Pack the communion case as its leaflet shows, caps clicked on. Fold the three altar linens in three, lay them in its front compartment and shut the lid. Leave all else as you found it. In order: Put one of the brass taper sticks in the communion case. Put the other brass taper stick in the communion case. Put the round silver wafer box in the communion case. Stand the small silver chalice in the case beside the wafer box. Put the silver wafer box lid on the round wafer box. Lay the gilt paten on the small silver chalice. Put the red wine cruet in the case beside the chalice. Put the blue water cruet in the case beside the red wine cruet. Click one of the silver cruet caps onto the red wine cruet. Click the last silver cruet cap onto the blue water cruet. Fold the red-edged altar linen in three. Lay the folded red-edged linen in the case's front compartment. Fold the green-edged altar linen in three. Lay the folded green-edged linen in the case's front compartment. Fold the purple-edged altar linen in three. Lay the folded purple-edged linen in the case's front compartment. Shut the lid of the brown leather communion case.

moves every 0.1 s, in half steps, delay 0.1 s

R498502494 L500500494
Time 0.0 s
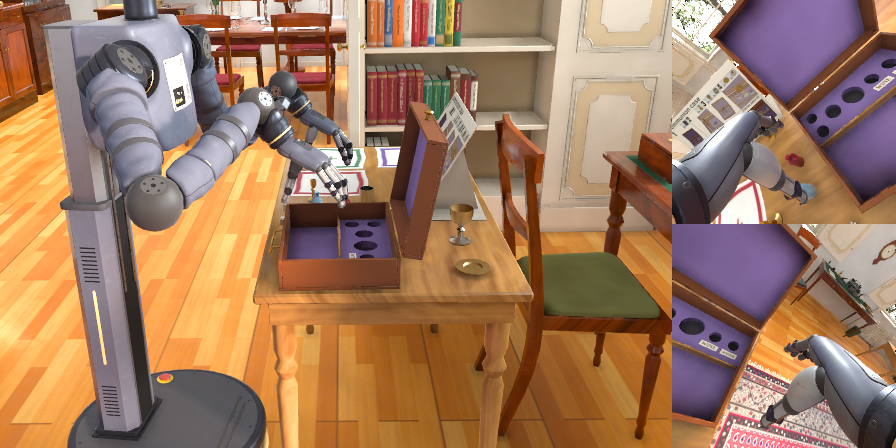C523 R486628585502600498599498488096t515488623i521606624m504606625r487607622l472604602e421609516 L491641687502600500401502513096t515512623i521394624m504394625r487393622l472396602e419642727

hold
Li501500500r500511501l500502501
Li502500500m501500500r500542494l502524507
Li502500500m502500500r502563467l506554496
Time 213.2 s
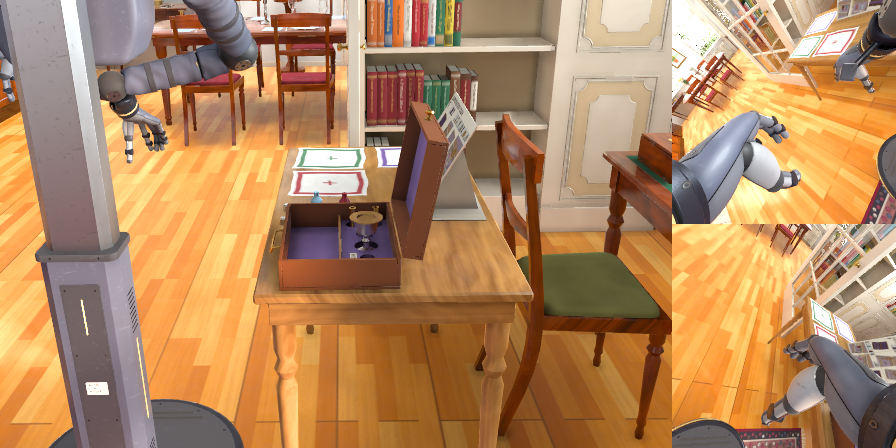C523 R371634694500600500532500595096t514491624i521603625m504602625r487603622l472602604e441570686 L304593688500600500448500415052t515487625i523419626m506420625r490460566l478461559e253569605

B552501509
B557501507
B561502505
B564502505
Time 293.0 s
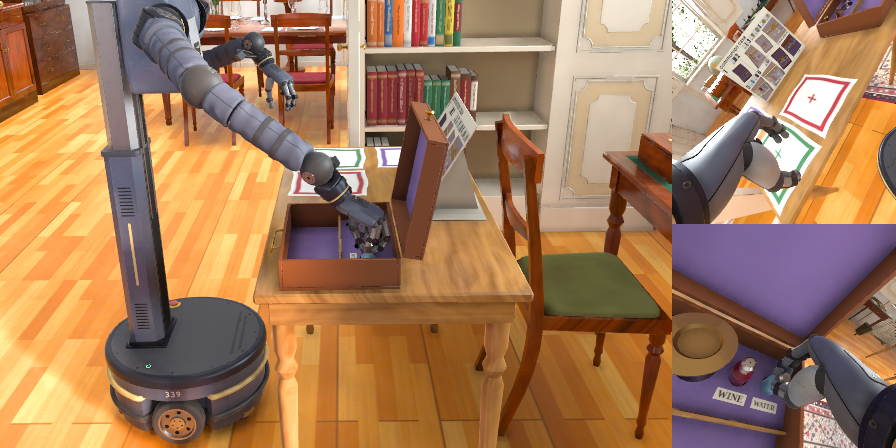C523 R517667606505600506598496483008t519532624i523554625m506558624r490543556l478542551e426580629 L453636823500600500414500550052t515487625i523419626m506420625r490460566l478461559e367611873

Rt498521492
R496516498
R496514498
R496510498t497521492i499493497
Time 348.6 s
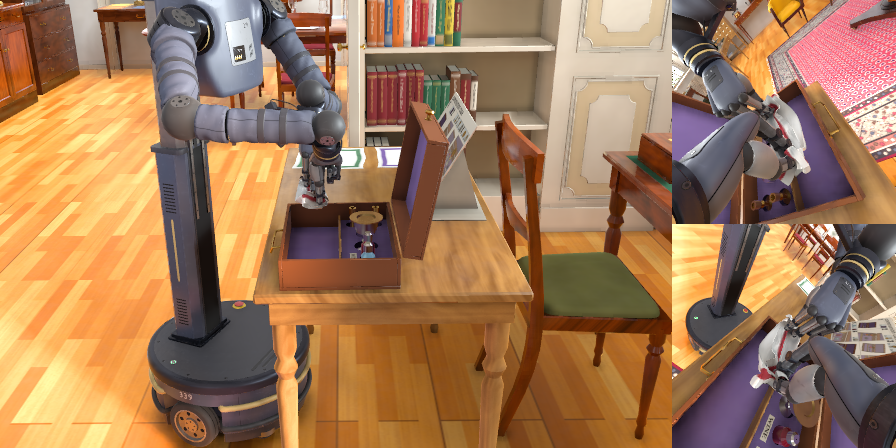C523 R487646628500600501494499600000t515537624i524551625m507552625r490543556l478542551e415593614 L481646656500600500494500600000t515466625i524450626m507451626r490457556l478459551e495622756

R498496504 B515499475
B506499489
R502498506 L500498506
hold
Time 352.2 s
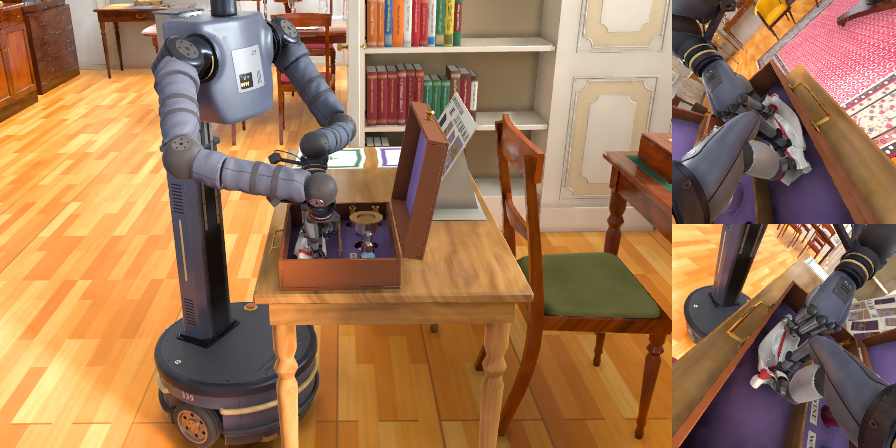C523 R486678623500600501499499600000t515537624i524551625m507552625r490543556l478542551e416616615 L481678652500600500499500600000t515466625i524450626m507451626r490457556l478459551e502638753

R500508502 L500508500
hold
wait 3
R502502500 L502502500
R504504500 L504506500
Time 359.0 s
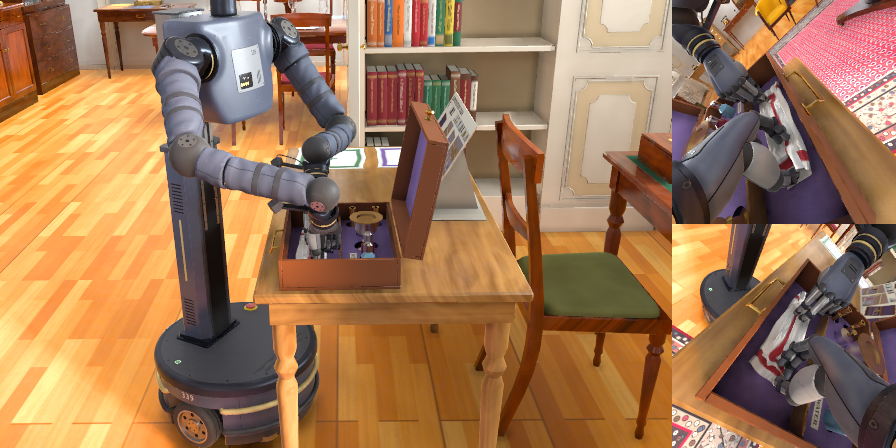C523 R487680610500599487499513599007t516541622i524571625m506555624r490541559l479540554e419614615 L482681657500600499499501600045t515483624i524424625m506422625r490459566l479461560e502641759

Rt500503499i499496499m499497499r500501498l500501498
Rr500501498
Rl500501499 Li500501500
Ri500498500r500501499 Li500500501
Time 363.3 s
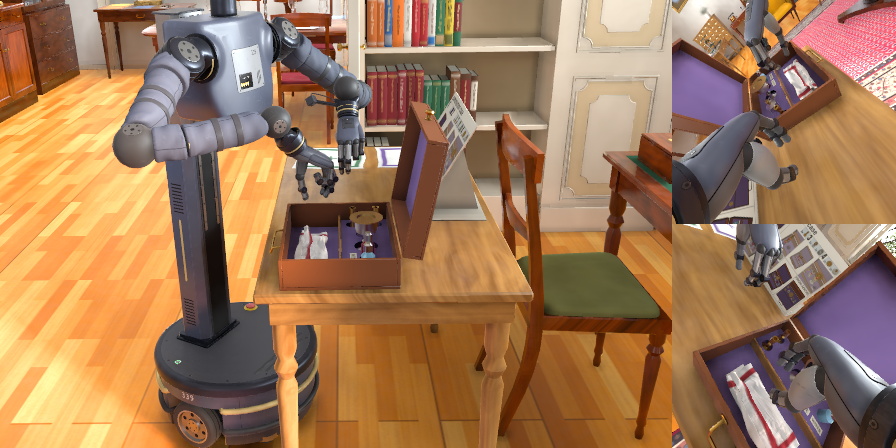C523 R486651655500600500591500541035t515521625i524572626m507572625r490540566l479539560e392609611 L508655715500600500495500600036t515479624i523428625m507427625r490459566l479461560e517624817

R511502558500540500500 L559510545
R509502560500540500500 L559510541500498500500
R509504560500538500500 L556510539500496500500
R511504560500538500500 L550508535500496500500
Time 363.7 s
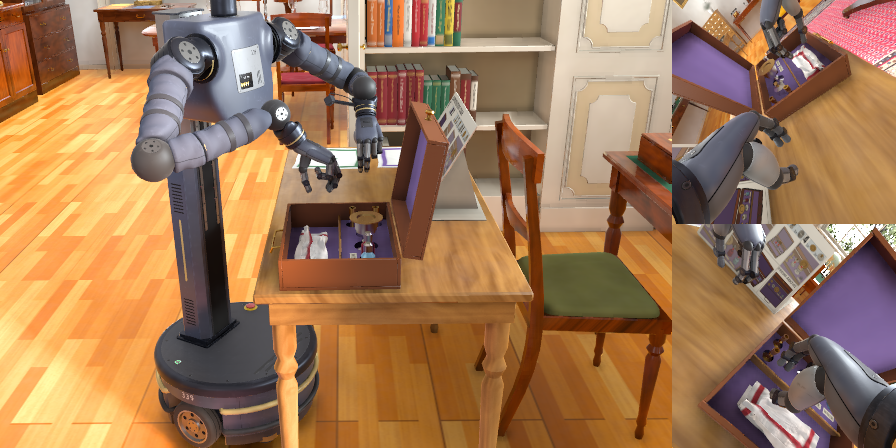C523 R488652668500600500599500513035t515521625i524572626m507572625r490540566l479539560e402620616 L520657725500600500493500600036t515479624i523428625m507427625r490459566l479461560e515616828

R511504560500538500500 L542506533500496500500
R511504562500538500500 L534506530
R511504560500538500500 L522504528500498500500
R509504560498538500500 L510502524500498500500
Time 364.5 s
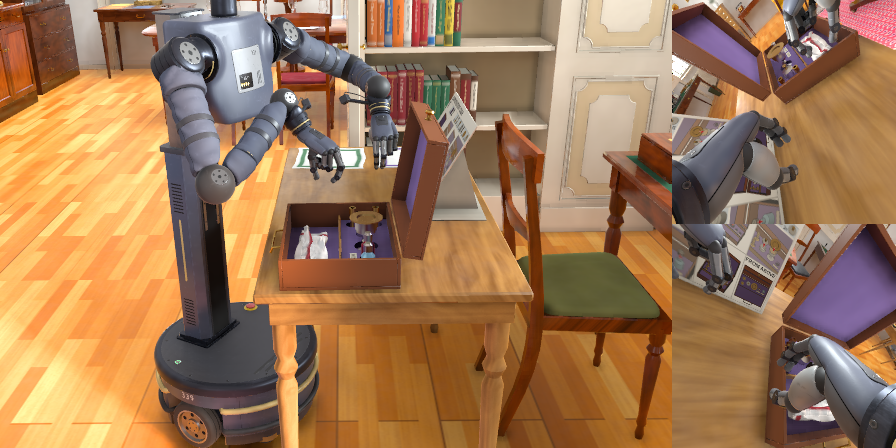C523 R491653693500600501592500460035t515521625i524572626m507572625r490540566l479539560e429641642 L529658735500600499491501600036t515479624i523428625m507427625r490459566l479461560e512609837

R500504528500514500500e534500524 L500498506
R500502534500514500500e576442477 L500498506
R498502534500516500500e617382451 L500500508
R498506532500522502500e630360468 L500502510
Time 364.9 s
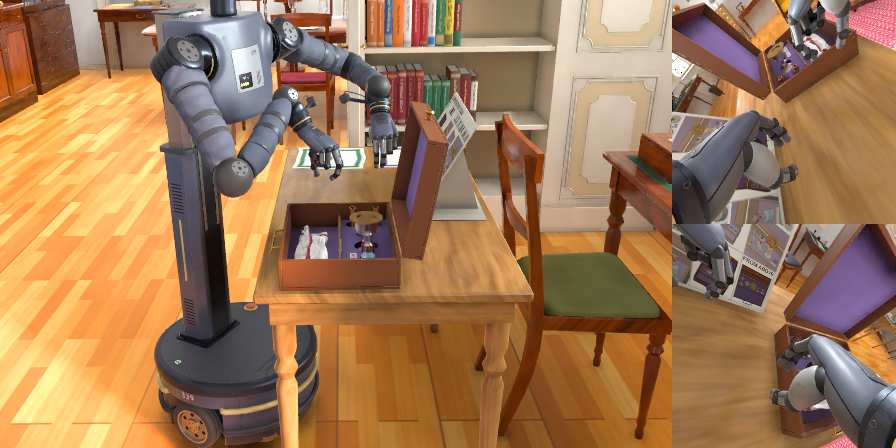C523 R491654700501600501586499450035t515521625i524572626m507572625r490540566l479539560e445629639 L529658737500600499490501600036t515479624i523428625m507427625r490459566l479461560e512607839

R496508536500526502500e618374507 L500502510
R495506542500526502500e605390543 L498500510
R493506550500528502500e591410563 L496500510
R493506548500528502500e571434569
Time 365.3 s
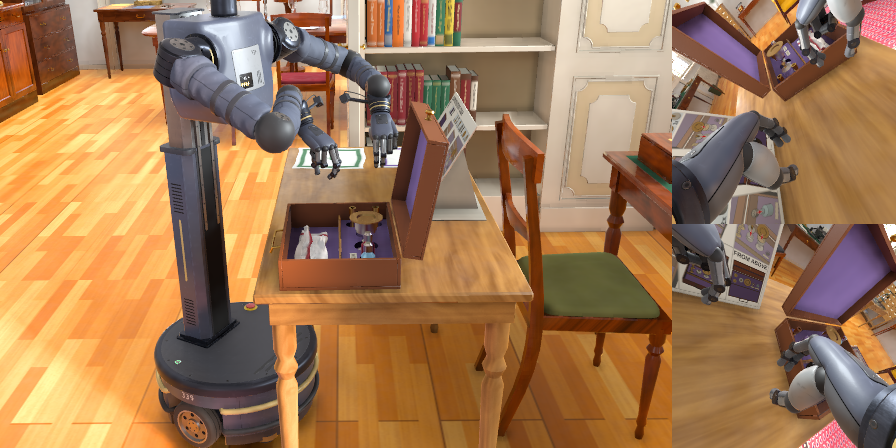C523 R490656710501600500574500433035t515521625i524572626m507572625r490540566l479539560e468605647 L529658739500600499491501600036t515479624i523428625m507427625r490459566l479461560e511605841

R495506540500524502500e547462561 L498500504
R496504528502518502500e527480544
R496502518502510500500e516484528 L498498500
R498502510500506500500
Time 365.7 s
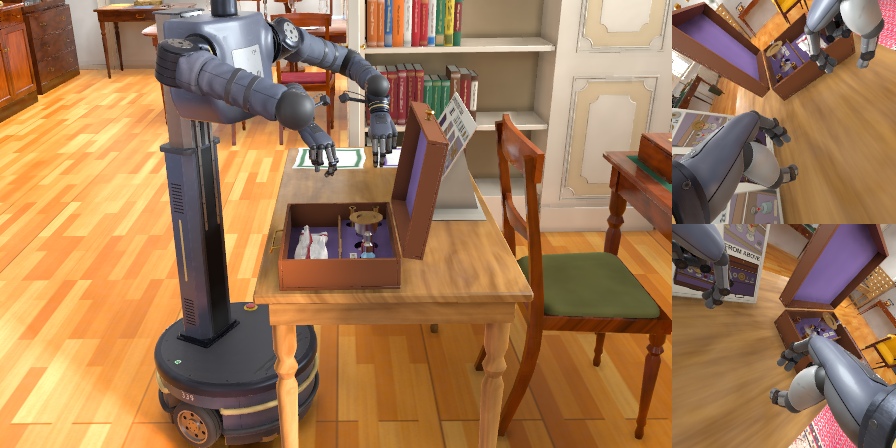C523 R489657716501600501564500423035t515521625i524572626m507572625r490540566l479539560e475599657 L529658739500600499491501600036t515479624i523428625m507427625r490459566l479461560e510605841

hold
hold
hold
hold
B500500505
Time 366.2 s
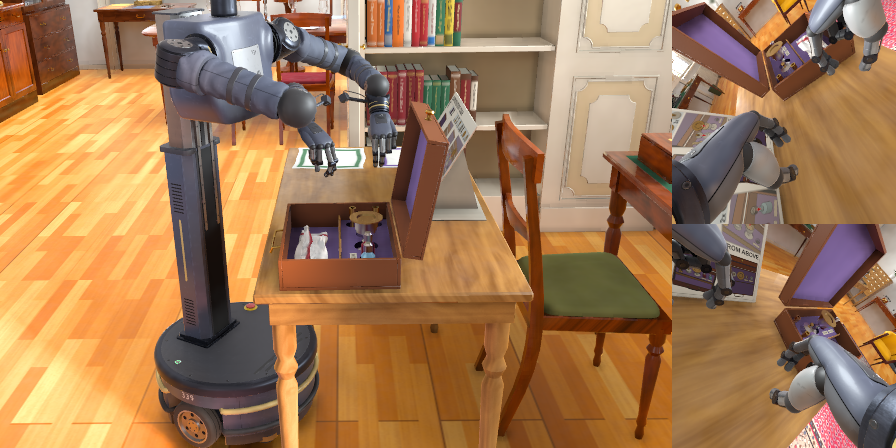C523 R489657717500600500563500423035t515521625i524572626m507572625r490540566l479539560e476599658 L528658739500600499491501600036t515479624i523428625m507427625r490459566l479461560e510605841

B500500512
B500500522
B500500530
L500500502 B500500539
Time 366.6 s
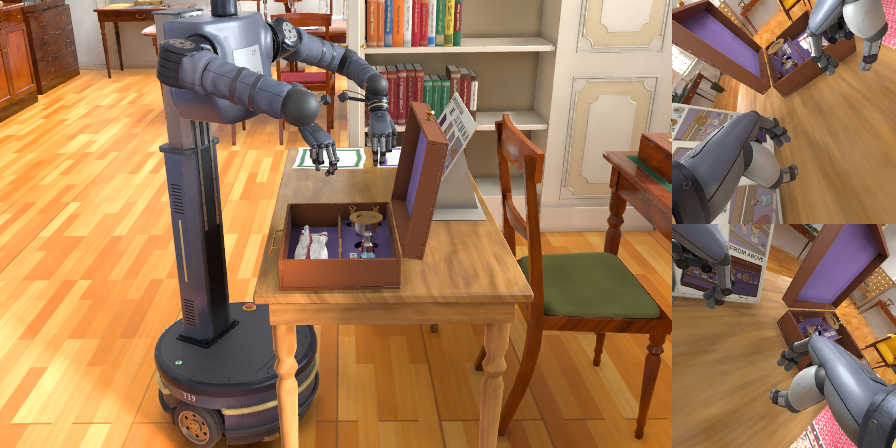C523 R490657720500600500567500426035t515521625i524572626m507572625r490540566l479539560e481599662 L529658745500600500486500599036t515479624i523428625m507427625r490459566l479461560e504605847

B500500546
R498500502500498500500 L498500502 B500500553
B500500559
L500500502500498500500 B500500565
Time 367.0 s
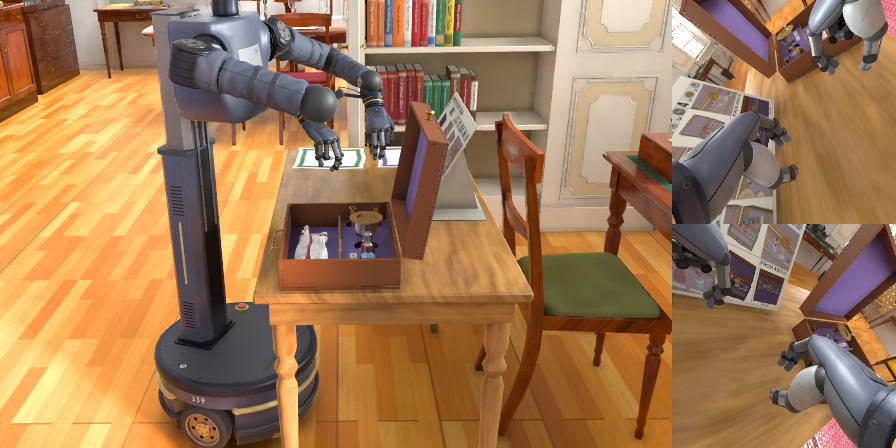C523 R493657732500600501578500437035t515521625i524572626m507572625r490540566l479539560e493599673 L527658762500600500471500596036t515479624i523428625m507427625r490459566l479461560e487605860

B500500570
B500500574
B500500577
R500498500 B500500579
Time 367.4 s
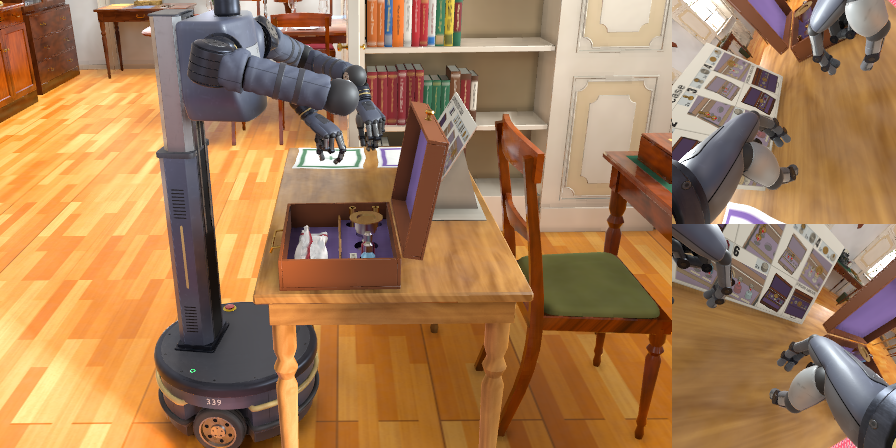C523 R494657750500600501589500455035t515521625i524572626m507572625r490540566l479539560e507599693 L521658786500600500451500587036t515479624i523428625m507427625r490459566l479461560e459605873

B500500581
R500500500 B500500581
B500500580
B500500578
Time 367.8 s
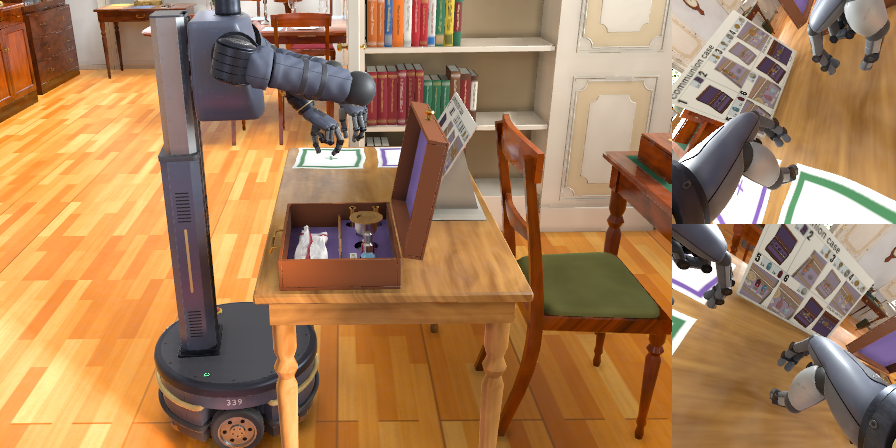C523 R490657769500600500598500479035t515521625i524572626m507572625r490540566l479539560e517599717 L507658811500600500431501572036t515479624i523428625m507427625r490459566l479461560e426605881

B500500576
B500500573
B500500568
B500500562
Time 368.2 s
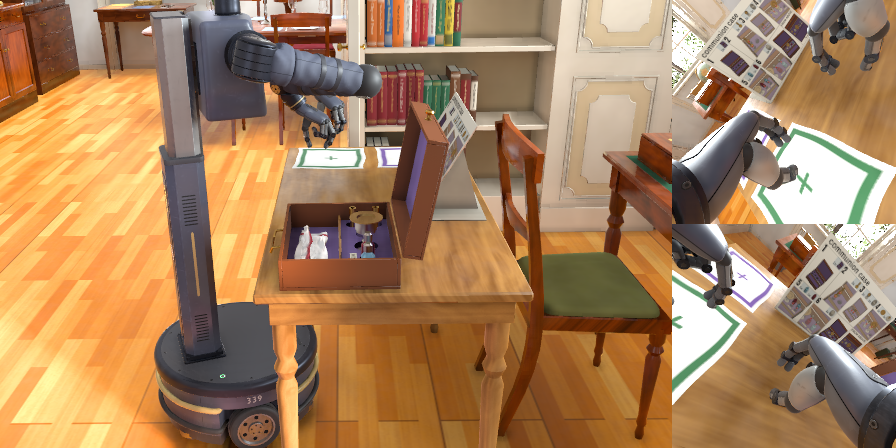C523 R482657786500600500600500502035t515521625i524572626m507572625r490540566l479539560e520599741 L489658831500600500416501554036t515479624i523428625m507427625r490459566l479461560e395604880

B500500556
B500500550
B500500543
B500500535
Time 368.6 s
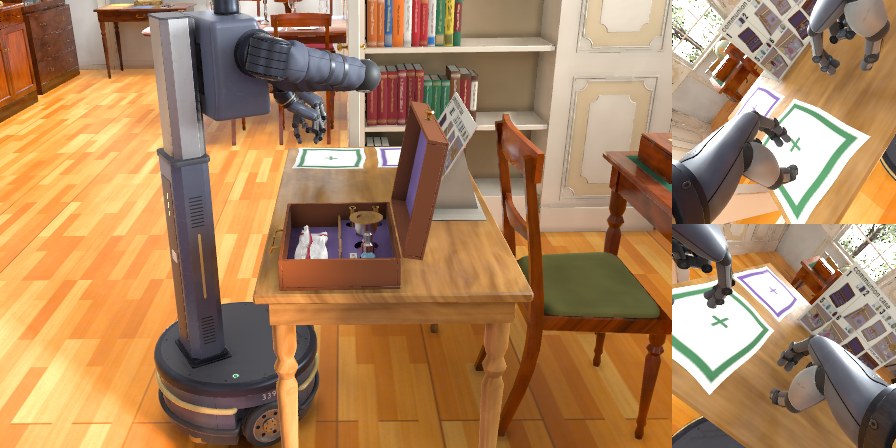C523 R474657797500600500598500518035t515521625i524572626m507572625r490540566l479539560e519599757 L474658842501600500408501540036t515479624i523428625m507427625r490459566l479461560e374604875

R502500498 L502500498 B500500526
B500500517
B500500508
L502498498
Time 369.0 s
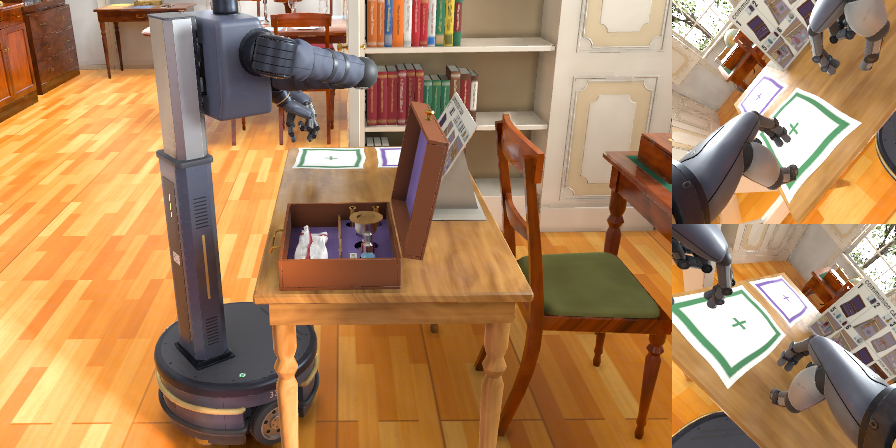C523 R471657801500600500597500525035t515521625i524572626m507572625r490540566l479539560e519599763 L467658846501600500406501533036t515479624i523428625m507427625r490459566l479461560e367605873

R502500498500502500500 L502498498500502500500
hold
hold
hold
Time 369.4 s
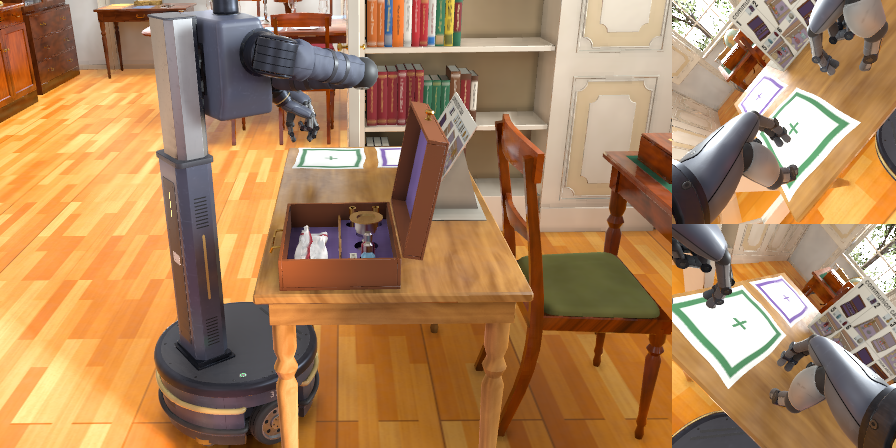C523 R471657800500600500597500524035t515521625i524572626m507572625r490540566l479539560e519599763 L467658846501600500406501534036t515479624i523428625m507427625r490459566l479461560e367605873

R500502502 L500502502
R500506506 L502506506
R498512512 L504512512
R498516520e490518502 L506516518
R498522528e488532498 L506522524
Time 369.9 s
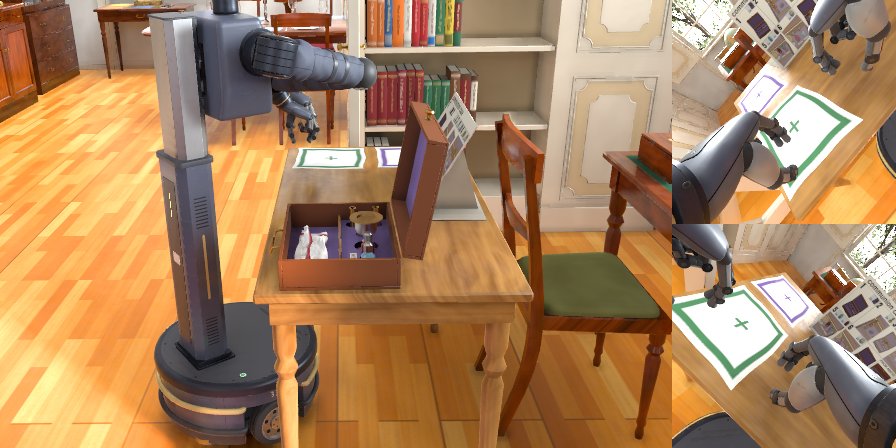C523 R471660803500600500597500524035t515521625i524572626m507572625r490540566l479539560e517601764 L468660848500600500406501534036t515479624i523428625m507427625r490459566l479461560e368606873

R498528532500502500500e484542496 L508528528
R498534536e480542498 L510534534500502500500
R499536540e478540498 L510536536
R497536540502502502500e476540498 L510536536
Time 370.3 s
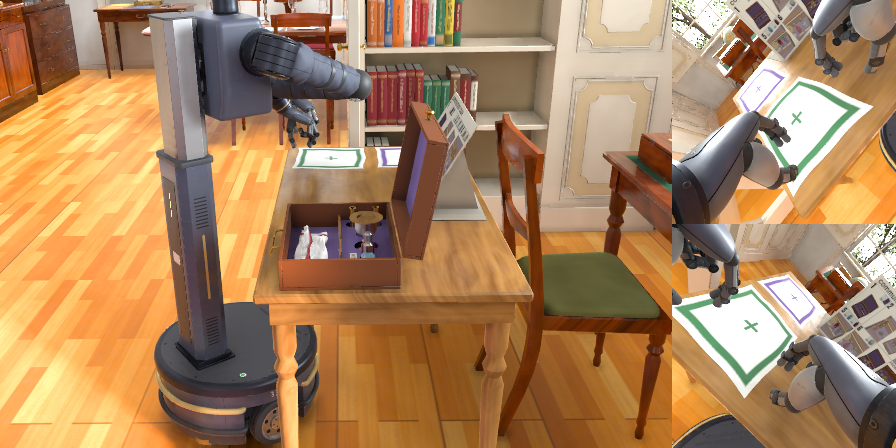C523 R471667811500600500597500523035t515521625i524572626m507572625r490540566l479539560e513610763 L470668855500600500406501535036t515479624i523428625m507427625r490459566l479461560e370608872

R496538536e474542496 L510538534502500502500
R498540528e476542492 L508540524
R500540518e480540488 L506538514
R500534510e484534488 L504534506
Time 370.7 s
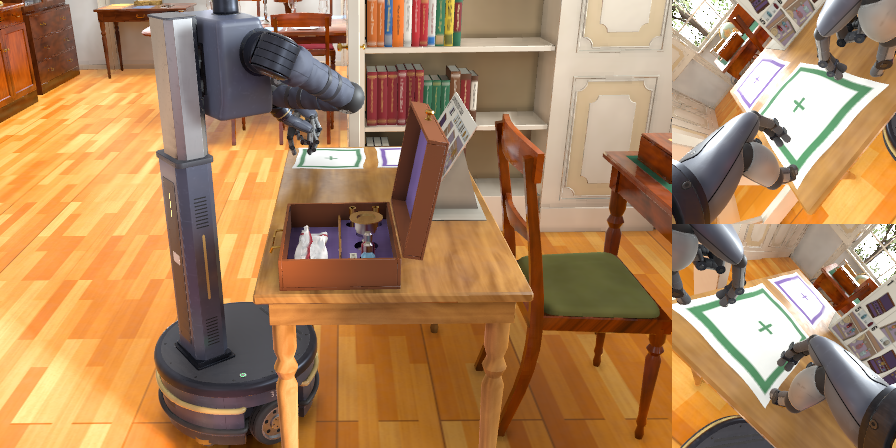C523 R470676818499600500597501523035t515521625i524572626m507572625r490540566l479539560e508619762 L472676861499600500406499535036t515479624i523428625m507427625r490459566l479461560e373612871

R500528504e488528488 L504526504
R500518502500500500500e490522490 L502518502
R500512502e492516492 L500512500
Re496508494
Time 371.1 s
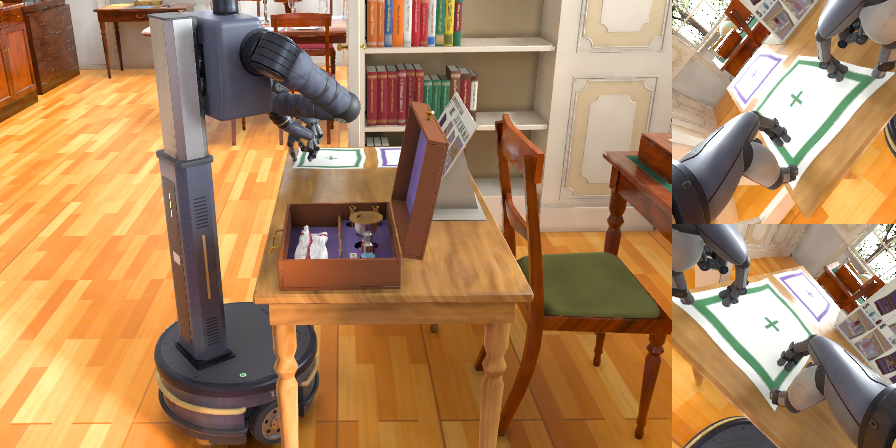C523 R470680819499600500597501522035t515521625i524572626m507572625r490540566l479539560e505624760 L473681862500600500406499535036t515479624i523428625m507427625r490459566l479461560e374615871

hold
hold
hold
R500504498t500498500i500502500m500502500 L502502500t500502500i500497500m500498500
R500510498 L502508500
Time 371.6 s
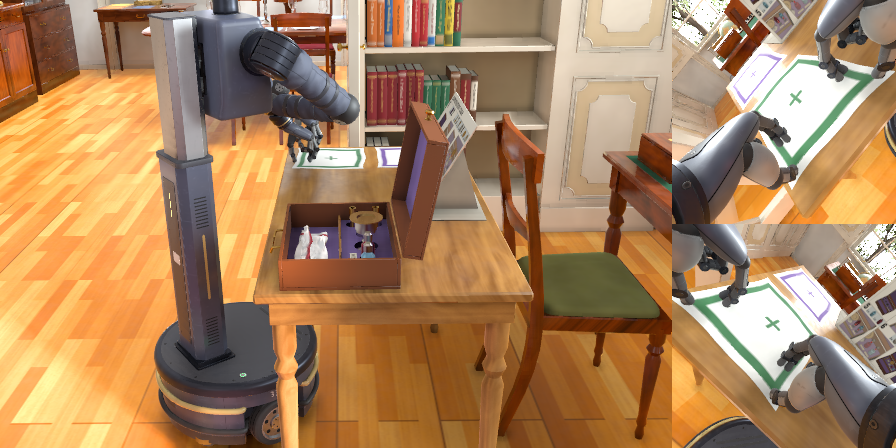C523 R470681819499600500597501523036t515521625i524573626m507572625r490540566l479539560e505625759 L473681862500600500406499535037t515479624i524428625m507427625r490459566l479461560e374615871

R500514500m500502500 L502512500i500498500
R502514500 L502514500
R500512500 L502514500
L500514498
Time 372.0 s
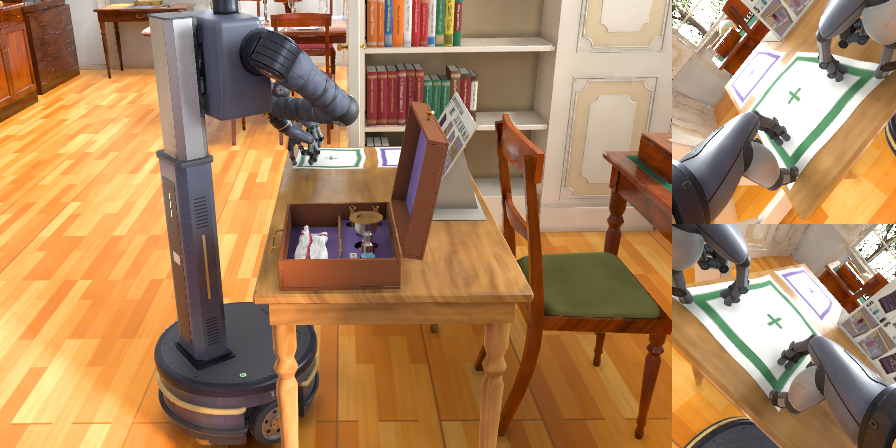C523 R470683819499600500597501522039t515520625i524574626m507574625r490540566l479539560e505626759 L473684862500600500406500535040t515481624i524426625m507426625r490459566l479461560e375616870

R500506500 L500512500
hold
L498508500
hold
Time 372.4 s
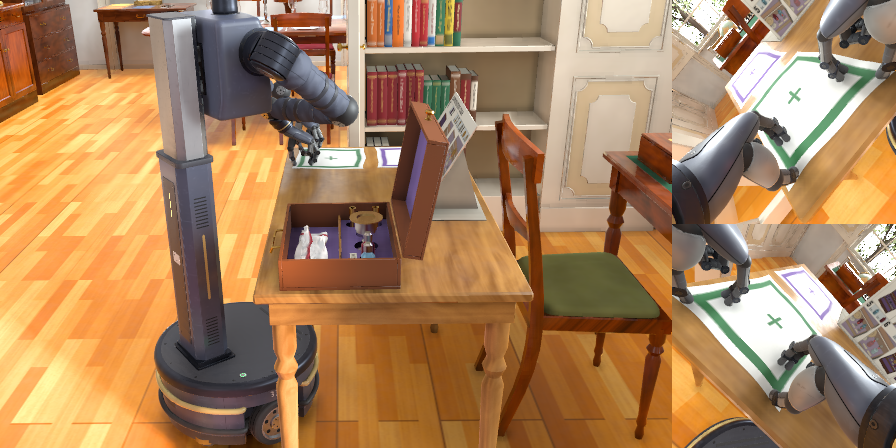C523 R470684819499600500597501523039t515520625i524574626m507574625r490540566l479539560e504626759 L473684862500600501406500535040t514481624i523427625m507426625r490459566l479461560e375616870

R500504500 Lt501499500
L498506500i501498501
Rm499501500
Lt501499500
hold
Li500497500
Rt500499499
Ri500500499m501500500
hold
Rt500504500i500495500m500496500 Lt500495500i500504500m500504500
R500504500t500504501i500497501
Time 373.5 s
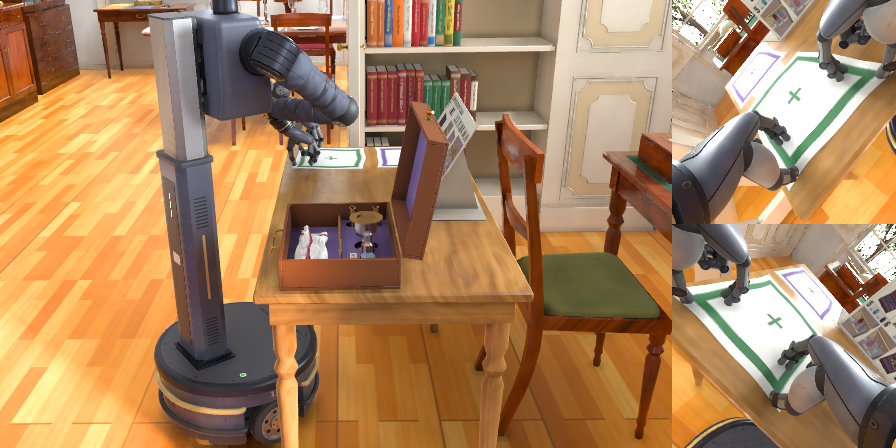C523 R470684818499600500597501522040t515519624i524574625m506574625r490540566l479539560e504626759 L473684862500600500406500535040t515480624i524426625m507426625r490459566l479461560e375616870

R500506500i500496501m500496501 Li500504500m500505500
Rt500503500i500495500m500496500 Lt500496500i500505500m500504500
R500506500t500505500i500494500m500495500 Lt500496500m500504500
Ri500494500m500495500 Lt500496500i500505500m500504500
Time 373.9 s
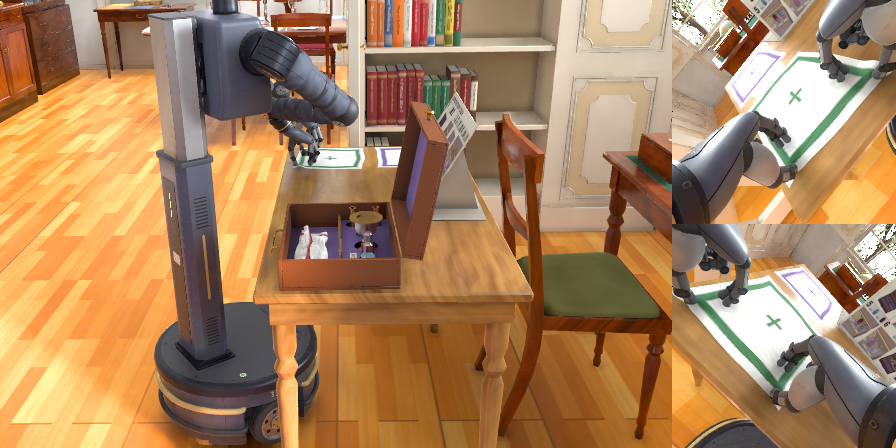C523 R470684819499600501597500522031t515523624i524570626m506569625r490540566l479539560e505626759 L473684861500600500406500535030t515475624i524430625m507432625r490459566l479461560e375616870

R498506500t500504500i500494500m500495500 L498508502t500496500i500505500m500504500
R498506500t500504500i500494500m500495500 Lt500496500i500505500m500505500
Rt500505500i499493500m500495500 Lt500496500i500506500m500505500
Rt500505500i499493499m500495500 Lt500496500i499506500m500505500
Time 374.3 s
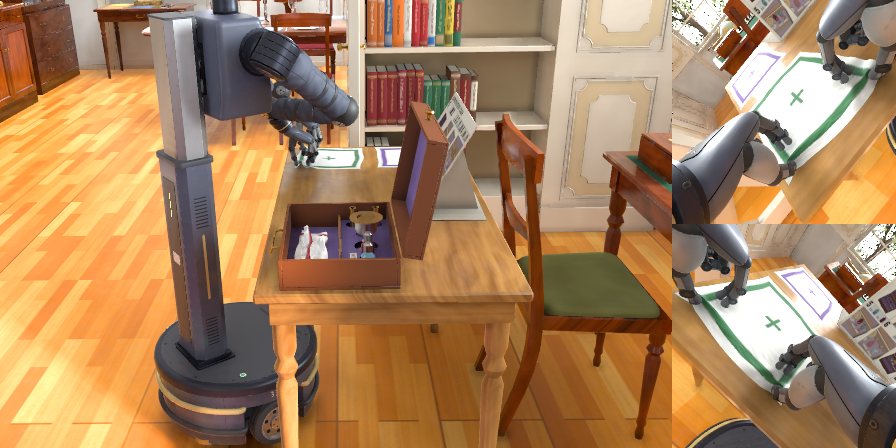C523 R470683819499600501597500522020t515528624i524564626m506563625r490540566l479539560e504626759 L473683861500600500406500535020t515471624i524434626m507437625r490459566l479461560e375616870

Rt500505500i499492499m500495500 L496508502t500496500i499507500m500505500
Rt500505500i500493499m500495500 Lt500495500i499507499m500505500
Rt500505500i500494500m500495500 L496508504500500502500t500495500i500502499m500505500
Rt500505500i499493500m500495500 Lt500495500m500505500
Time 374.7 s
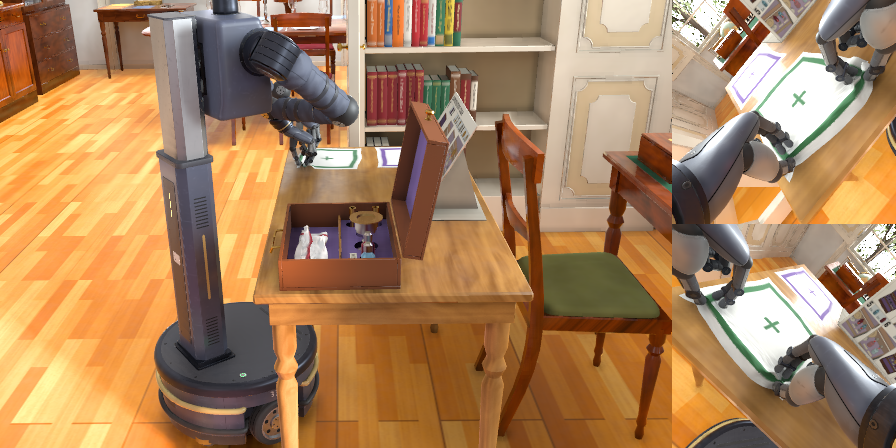C523 R470683819499600501597501523008t515534625i525558626m506557626r490540566l479539560e504626759 L473683861501600500406501535009t515466624i524440626m507444625r490459566l479461560e375616870

Rt500505500i499493500m500495500 Lt500495500m500505500
R500506498t500505500i499492499m500494500 Lt500495500m500505500
Rt500506500i500493498m500494500 Lt499495500m500505500
Rt499507499 Lt499493499m500505499
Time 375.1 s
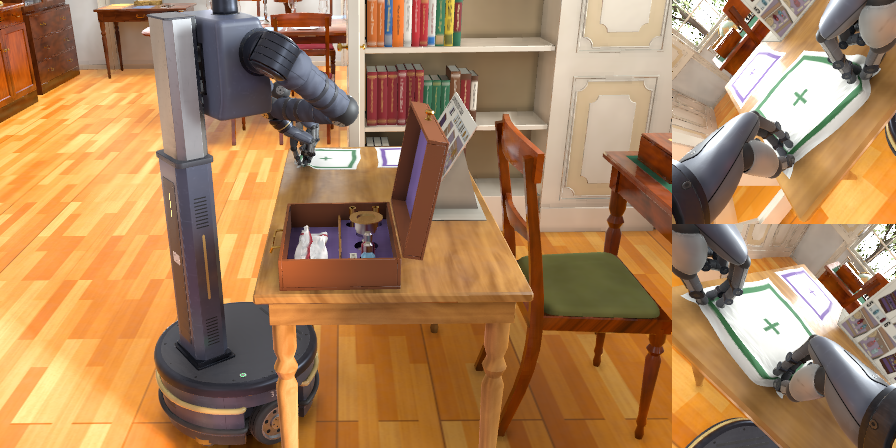C523 R470683819499600501597501523000t516537625i524552626m506551626r490540566l479539560e505626759 L473683862500600500406500535003t516462625i524439625m507449626r490459566l479461560e375616870

Rt500508497i499495498m500497498l500500499 L500508500t499495499i500501500m499503499
Rt500513495i497493497m499494496r500500497l500500498 Lt500490497i499503500m499505498r500500499l500500499
Rt500516495i497492497m499493496l501500497 Lt500486495i499505498m499507496r500500497l501500497
Rr500500497 Lt501485495i499505498
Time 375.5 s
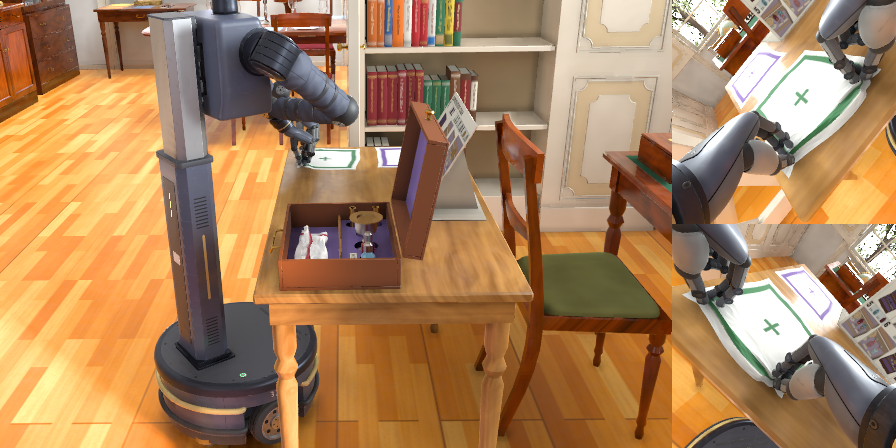C523 R470683819499600500597501523000t516538625i525550625m506550626r490540564l479539558e504626759 L473683862500600500406500535001t516461625i524441625m507449626r490459565l479461559e375616870

Rr500500497l501500497 L500506500r500500497l501499497
Rr500500497 L500506500r500500497l501500497
Rr500500497l500500498 Ll500500498
Rr500500497l500500498 Lr500500497l500500498
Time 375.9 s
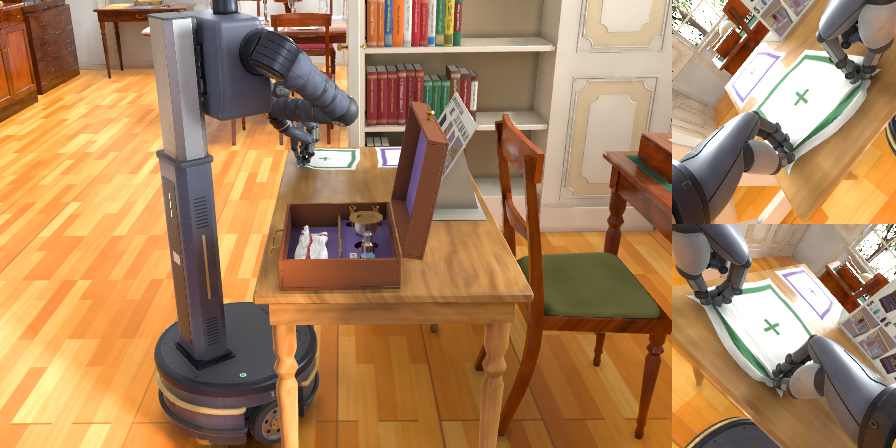C523 R470683819499600500597501523000t516539625i525549626m506550626r491540561l480539555e504626759 L473683862500600500406500535000t517459625i523444624m507449626r491460561l479461555e375616870

Rl500500498 L500508500l500500498
R502508500r499501498l500501498 Lr499499497l500499498
Ll500499498
Rr500501499l500501499
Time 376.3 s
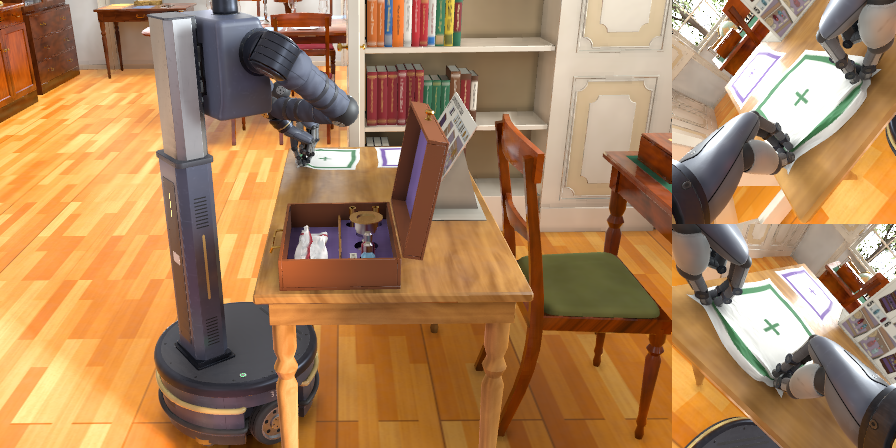C523 R470683819499600500597501523000t516539625i525549626m506550626r490540558l479540553e504626759 L473683862500600500406500535000t517459625i523444624m507449626r490459558l479460553e375616870

Rr500501499l500501499 Lr500499499l500499499
hold
R502506498r500501499l500501499 Lr500499499l500499499
Rr500501499l500501499 Lr500499499
hold
R502508500r499501499
hold
hold
R502506500r500501500
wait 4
